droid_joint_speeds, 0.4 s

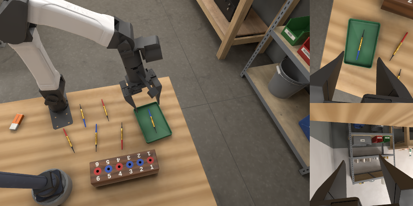R joints -5 -38 153 4 78 -14, 357 -299 109, 87 14 -47, -22 97 -12, 75. L joints 17 0 116 50 74 104, 351 121 96, 13 -33 -94, -99 5 -16, 75. Camera 198 -203 677, 26 47 -84, 91 -40 6

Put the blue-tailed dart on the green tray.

done
